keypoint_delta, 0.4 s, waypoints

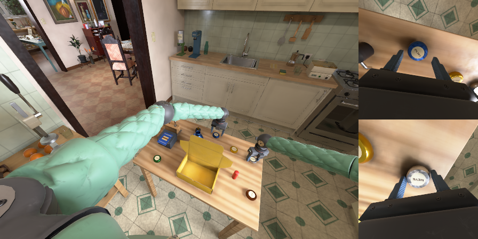R 520 846 505, 0 100 0, 100 0 3, 64. L 307 816 733, 0 100 0, 88 0 -47, 74. Base. Camera 1624, 0 67 74, 100 1 0

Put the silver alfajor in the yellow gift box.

R500503500506500500494500499 L500500500 B500500500
